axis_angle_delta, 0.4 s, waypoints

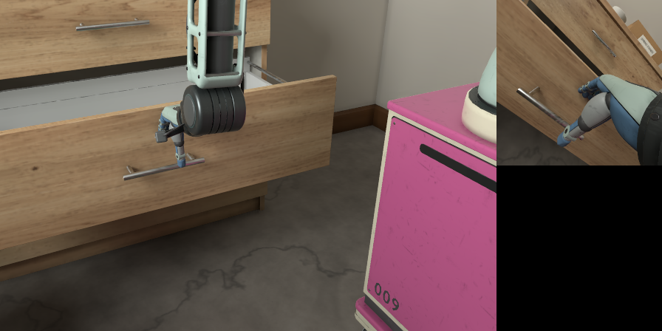R 684 -492 141, 2 -40 -92, 3 -91 40, 81, tips 13 -10 103, 17 84 106, 3 83 106, -11 85 103, -24 88 86. Camera 935 337 548, -40 -79 -47, -89 45 0

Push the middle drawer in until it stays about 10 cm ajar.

position: 0.0 -6.1 -0.3; rotation: -0.98 0.04 -0.18 0.5; index: 0.1 0.9 -0.3; middle: 0.1 1.1 -0.2; ring: 0.1 0.8 -0.3
